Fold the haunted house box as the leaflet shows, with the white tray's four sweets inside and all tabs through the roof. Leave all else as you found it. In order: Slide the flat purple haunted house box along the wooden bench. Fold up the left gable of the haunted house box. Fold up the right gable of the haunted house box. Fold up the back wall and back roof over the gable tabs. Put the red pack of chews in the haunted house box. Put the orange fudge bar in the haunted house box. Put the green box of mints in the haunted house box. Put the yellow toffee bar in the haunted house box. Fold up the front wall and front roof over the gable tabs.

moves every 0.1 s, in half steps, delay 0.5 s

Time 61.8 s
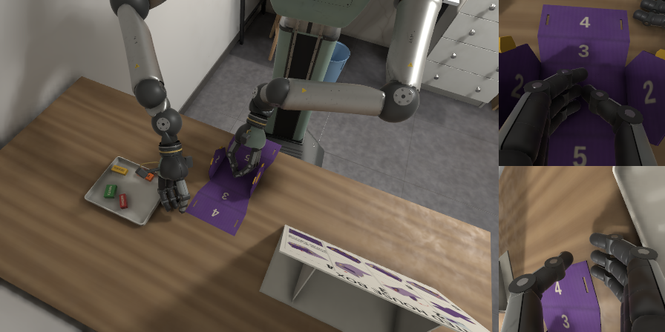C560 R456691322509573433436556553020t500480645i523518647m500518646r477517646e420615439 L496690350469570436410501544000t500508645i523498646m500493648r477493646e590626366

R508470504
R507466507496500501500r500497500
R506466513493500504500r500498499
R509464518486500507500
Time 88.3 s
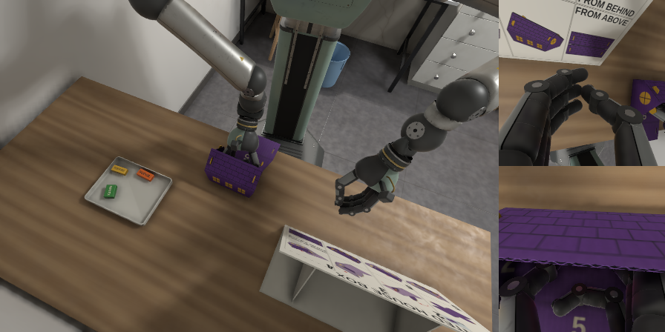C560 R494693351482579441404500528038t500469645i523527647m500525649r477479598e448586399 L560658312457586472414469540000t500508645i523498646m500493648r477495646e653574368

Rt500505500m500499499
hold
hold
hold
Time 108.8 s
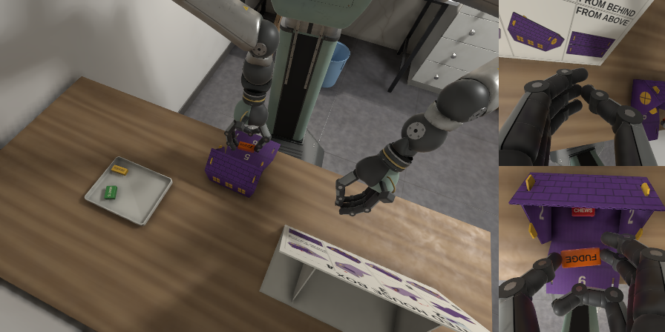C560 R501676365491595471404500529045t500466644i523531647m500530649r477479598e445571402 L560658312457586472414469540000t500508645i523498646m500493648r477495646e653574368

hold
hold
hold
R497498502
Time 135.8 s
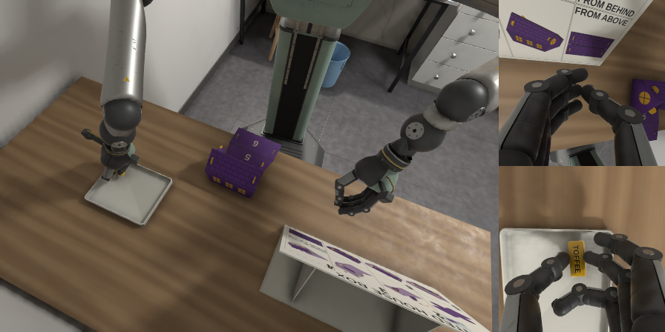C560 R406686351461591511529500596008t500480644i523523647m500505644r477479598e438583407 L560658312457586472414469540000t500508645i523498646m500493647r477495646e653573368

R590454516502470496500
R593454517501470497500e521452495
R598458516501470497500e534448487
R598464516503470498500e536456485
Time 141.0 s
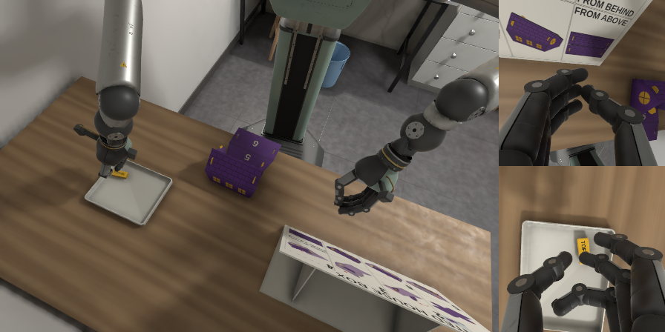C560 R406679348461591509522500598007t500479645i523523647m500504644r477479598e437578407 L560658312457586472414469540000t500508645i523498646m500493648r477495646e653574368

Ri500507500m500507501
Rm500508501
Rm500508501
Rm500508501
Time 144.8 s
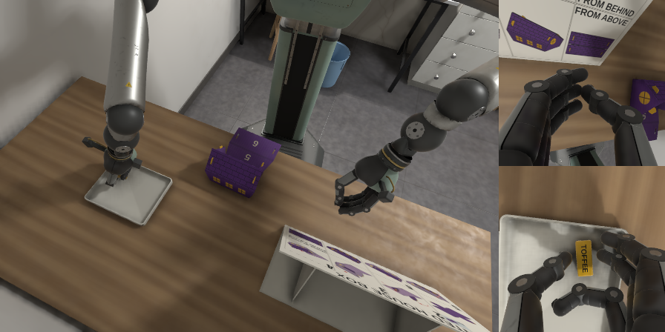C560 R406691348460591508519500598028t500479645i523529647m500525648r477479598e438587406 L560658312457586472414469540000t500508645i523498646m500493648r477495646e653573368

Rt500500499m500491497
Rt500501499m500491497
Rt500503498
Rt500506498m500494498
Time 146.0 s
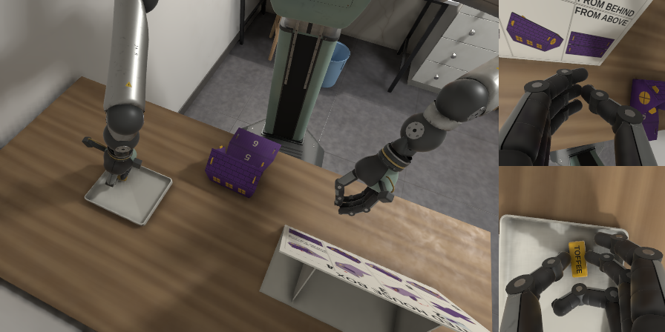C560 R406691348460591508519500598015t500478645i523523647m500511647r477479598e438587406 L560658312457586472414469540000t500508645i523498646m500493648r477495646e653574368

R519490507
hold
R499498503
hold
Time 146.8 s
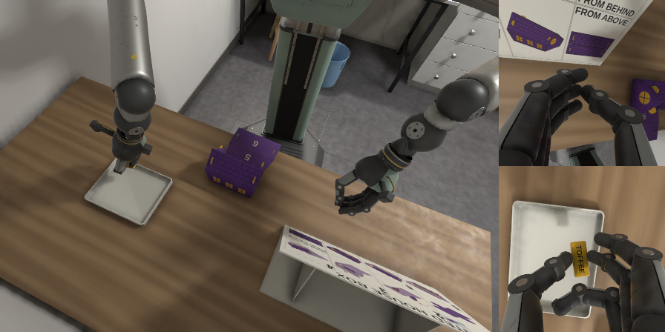C560 R415678350460591507519501598015t500480644i523523647m500513647r477479598e435577409 L560658312457586472414469540000t500508645i523498646m500493648r477495646e653574368

R596460517501470497500e513454498
R595460516502470496500e525448490
R595460516502470496500e527456489
R598462516502470496500e534450489
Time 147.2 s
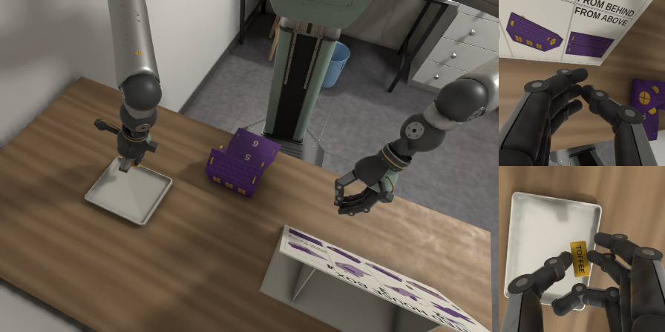C560 R421675351460591505513500599015t500480644i523523647m500513647r477479598e434574410 L560658312457586472414469540000t500508645i523498646m500493648r477495646e653573368

R599468518502470496500e539454486
R600476520502468496500e535472484
R600486520502470496500e533486480
R600494520502470496500e541490475
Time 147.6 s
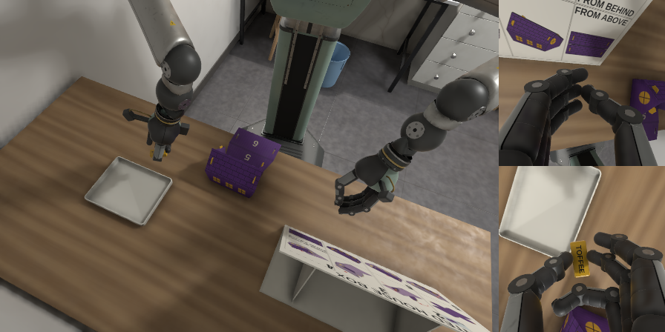C560 R442667355462592497490499600015t500480644i523523647m500513647r477479598e436565411 L560658312457586472414469540000t500508645i523498646m500493648r477495646e653573368

R600498520502470496500e537504473
R602498518502470496500e536514471
R599504518501468494500e541510472
R596516517499466496500
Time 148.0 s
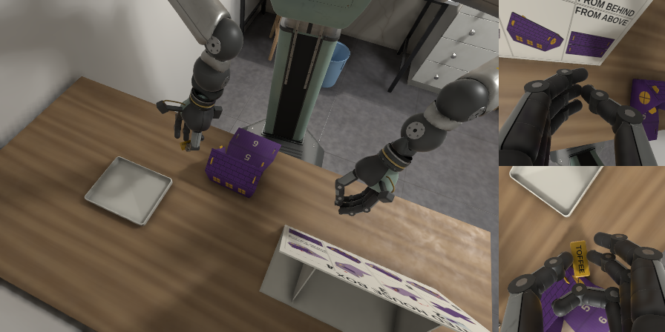C560 R463660358465593489467498595015t500480644i523523647m500513647r477479598e443555409 L560658312457586472414469540000t500508645i523498646m500493648r477495646e653574368

R578540515499464496500
R546572510502464496500
R518584505502468496500
R501578502499476496500
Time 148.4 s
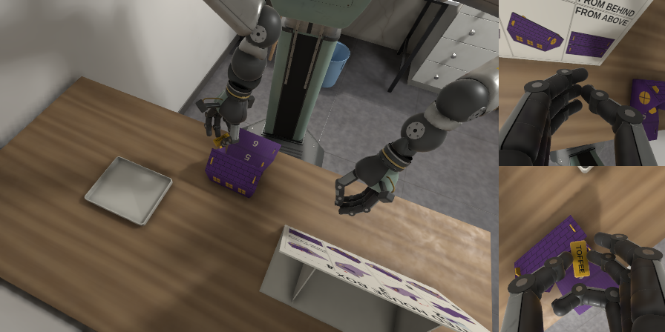C560 R486660361471594484447498585015t500480644i523523647m500513647r477479598e451555403 L560658312457586472414469540000t500508645i523498646m500493648r477495646e653573368

R495552503499484496500
R498522504
hold
hold
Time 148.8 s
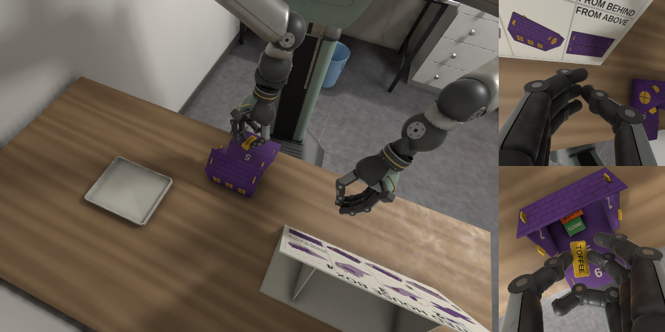C560 R503669364478595478426499567015t500480644i523523647m500513647r477479598e459561397 L560658312456586472414469540000t500508645i523498646m500493648r477495646e653573368

hold
hold
R497498502
R497498502
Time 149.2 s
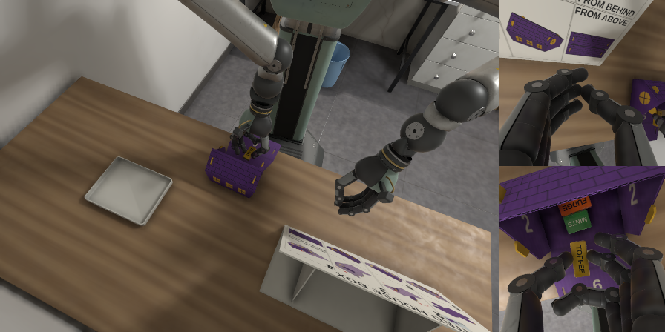C560 R503681364483596476418500557015t500480644i523523647m500513647r477479598e457569396 L560658312457586472414469540000t500508645i523498646m500493648r477495646e653573368

R497498502
hold
hold
R488508486495500503500
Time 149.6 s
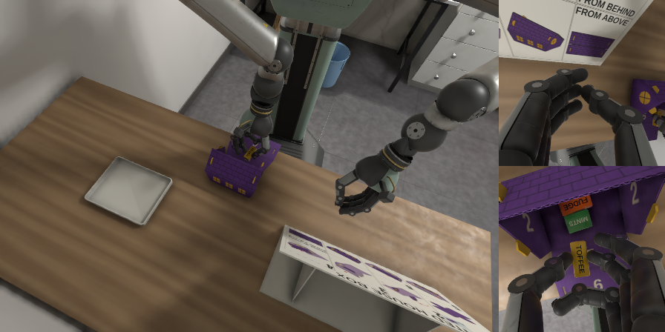C560 R503681364483596476418500557015t500480644i523523647m500513647r477479598e457569396 L560658312456586472414469540000t500508645i523498646m500493648r477495646e653573368

R478516471490500507500
R476520468488500508500
R476520468490500507500
R481518472492500506500e508512494
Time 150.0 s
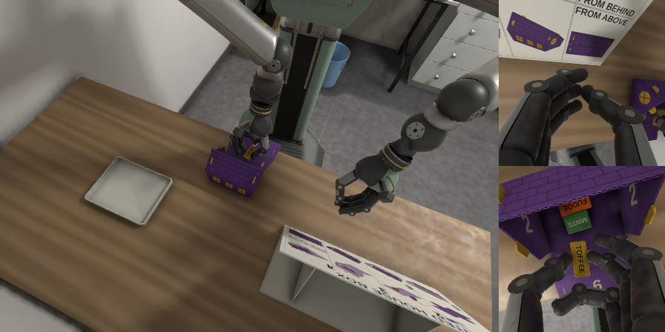C560 R503681364483596476418500557015t500480644i523523647m500513647r477479598e457569396 L560658312457586472414469540000t500508645i523498646m500493648r477495646e653573368

R483518478493500504500e508512494
R488516486e507512496
R491512494498500501500
R494506499
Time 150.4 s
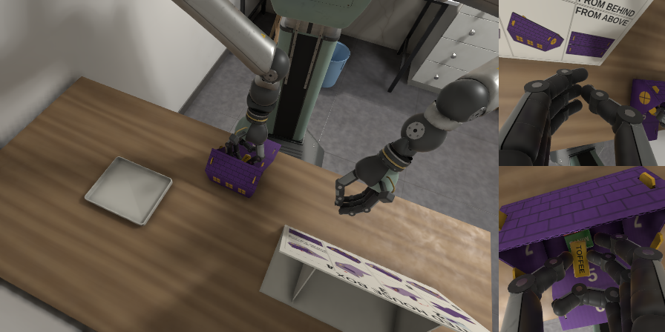C560 R499685357479593470418500557015t500480644i523523647m500513647r477479598e458571395 L560658312457586472414469540000t500508645i523498646m500493648r477495646e653573368

R498500501
hold
hold
hold
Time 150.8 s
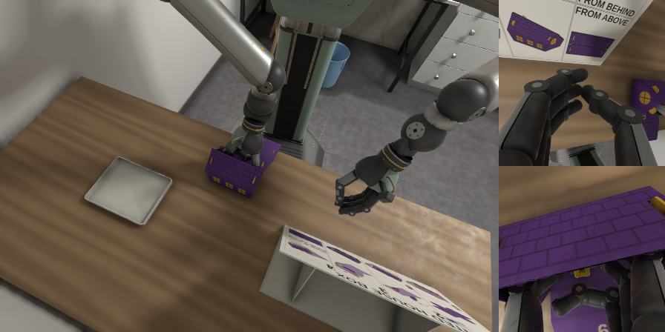C560 R496689353477591467418500557015t500480644i523523647m500513647r477479598e459573394 L560658312457586472414469540000t500508645i523498646m500493648r477495646e653573368

hold
R501498502
hold
hold
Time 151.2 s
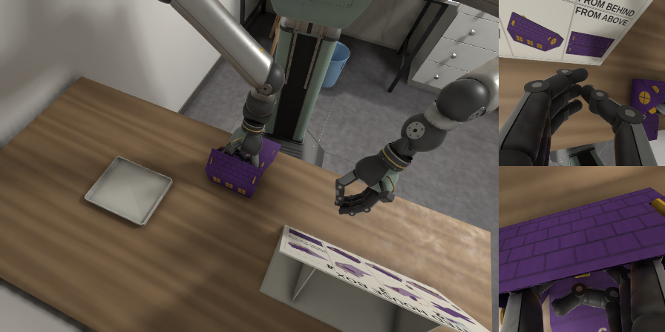C560 R495689352476591467418500557015t500480644i523523647m500513647r477479598e460574394 L560658312457586472414469540000t500508645i523498646m500493648r477495646e653573368

R499500503
hold
Rt500494500m500506500
Rt500489500m500505500
Rm500505499
Rm500504500
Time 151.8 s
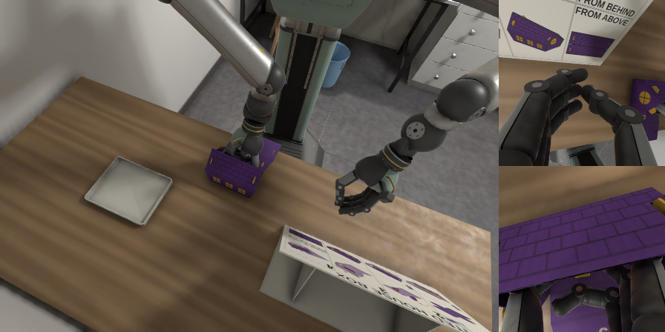C560 R496689352476591467418500557015t500480644i523523647m500513647r477479598e460574394 L560658312457586472414469540000t500508645i523498646m500493648r477495646e653574368

Rt500499500m500502500
Rt500503500m500500501
Rt500504500m500499500
hold
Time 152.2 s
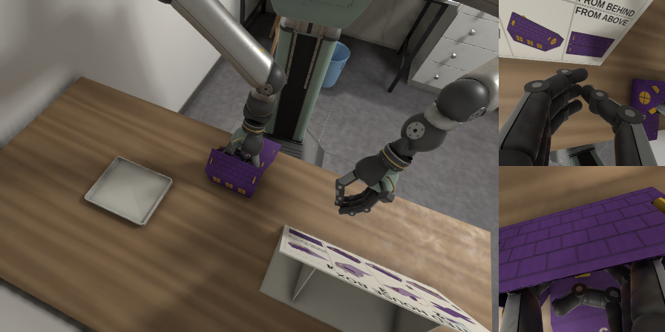C560 R496689352476591467418500557022t500477644i523523647m500516647r477479598e460574394 L560658312457586472414469540000t500508645i523498646m500493648r477495646e653574368

Rm500500499
hold
Rm500501500
hold
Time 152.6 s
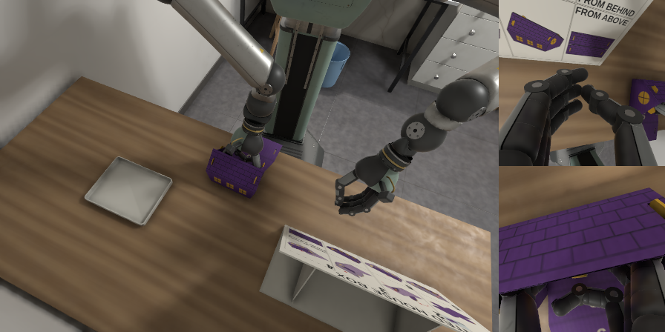C560 R496689352476591467418500557029t500472645i523523647m500519647r477479598e460574394 L560658312457586472414469540000t500508645i523498646m500493648r477495646e653574368

hold
R501488509
R507478517502500499500
R517472529507500496500
R526472543511500491500
R527474547511500491500
R522476543512500492500
R512484525
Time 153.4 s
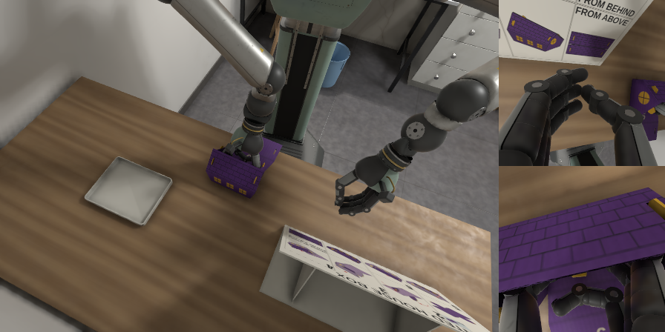C560 R496688353476591467418500557027t500474644i523523647m500519647r477479598e460573394 L560658312457586472414469540000t500508645i523498646m500493648r477495646e653574368

hold
hold
R499500503
R499494503501498497500i500498500m500498500r500507522 L496500508501498502500
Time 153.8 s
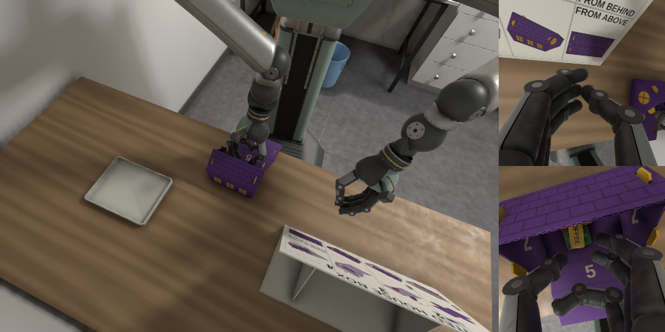C560 R501683361481594472418500557027t500474644i523523647m500519647r477479598e458569396 L560658312456586472414469540000t500508645i523498646m500493648r477495646e653574368

R499460503499490491500t500504501i500494500m500495500r500534549 L483508536506492506500t500502499i500496500m500500499r500497501
R496422501495482482500m500495500 L470516566511486512500t500508500i500489501m500493499r500491501
R491398497495474475500t500504500i500494500m500495500r500526526 L458520588514482517500t500513500i500485501m500488499r500488501
R485398488494470470500t500505500i500494500m500495500r500508507e401458589 L454524596517480518500r500490500
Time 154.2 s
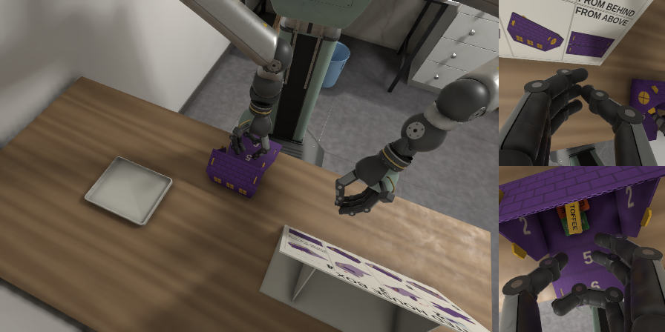C560 R503681364483595475418500557027t500474644i523523647m500519647r477479598e457568396 L560658312457586472414469540000t500508645i523498646m500493648r477495646e653574368

R471420457495468467500t500506500i500494500m500495500r500499502 L455526598517480518500
R456450424495468467500i500494500m500495500r500496501 L457528597515480519500t500503500m500498500r500497500
R448478405495470467500t500505500i500494500m500494500r500495500 L455528595515478519500
R446498401494470470500t500506500i500494500m500494500 L455528595518478519500e489534491
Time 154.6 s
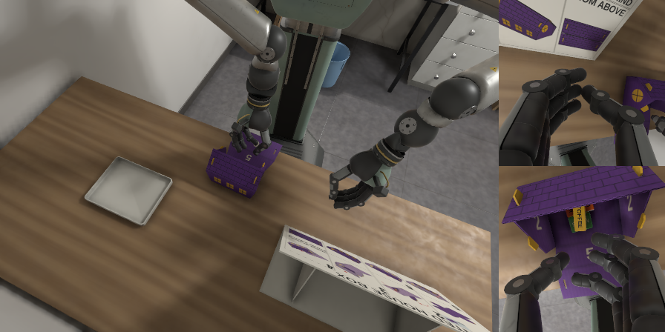C560 R503673363491596473414506551021t500476645i523519647m500516647r477501640e449563402 L557660319454585474413463533000t500510644i523494646m500492647r477492646e654576368

R449524414492468470500i500494500 L457526597518480519500e482536491
R458550434492470470500t500505500i500495500 L457526597515480519500e479544487
R474568465494474473500t500506500r500499500 L455526598515480519500
R491570489494480480500 L454526601516480520500
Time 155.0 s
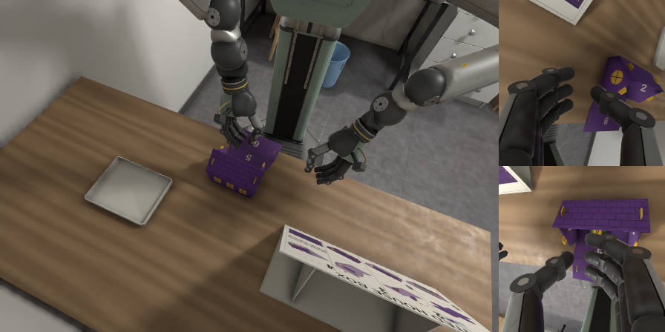C560 R498656355520594472409528530010t500482645i523512647m500510647r477508647e430560419 L547666340446581476416448515021t500520645i523483647m500482647r477482646e655582369

R498542501495490489500t500506500 L455526598516478520500
R501514504t500507497i500496498m500495498r500496498 L456526599516478520500
Rt500510495i500495497m500493497r500495498 L454524601516480520500e461600514
Rt500502498i500499499m500497498r500499499 L455524595516480520500e460608527
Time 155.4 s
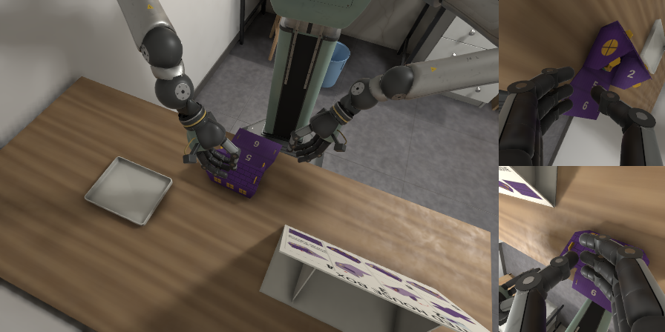C560 R488661336547585476413549508000t500487645i523506647m500505647r477505647e426571420 L536672360439576476423436494020t500520645i523482647m500482647r477482646e651591366

R501498502t500502498 L463522581514482517500e461604536
Rt500502499 L473518559509486513500
Rm500496499 L485510534
hold
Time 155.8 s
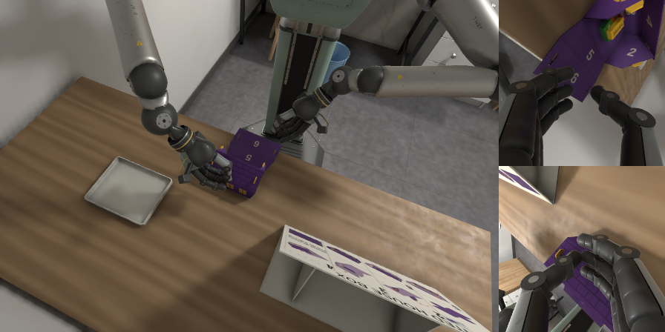C560 R487670334557579479419558498000t500492646i523504647m500506647r477503646e426579418 L526678382433569475436428474020t500520645i523482647m500482647r477482646e644608366

Rt500502499
L501498502501500502500
hold
Rm500497499 L501498502
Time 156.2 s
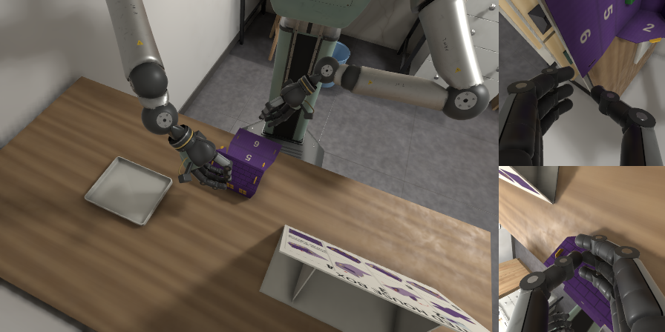C560 R487670334557579479419558498000t500492644i523502646m500506647r477502645e426579418 L518684399428564473449425458020t500520645i523482647m500482647r477482646e636630373

hold
hold
hold
R503498501
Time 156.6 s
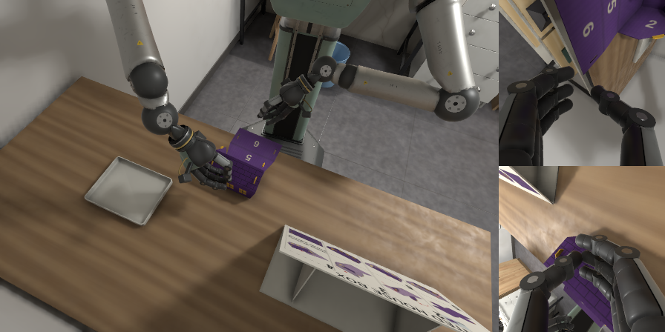C560 R487670334557580479418558498000t500492645i523502646m500506647r477502645e426579418 L517684400428563473450425457020t500520645i523482647m500482647r477482646e635632374

L504500502
hold
Rt500503499m500496498
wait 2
R508508516m500497499 L501526497
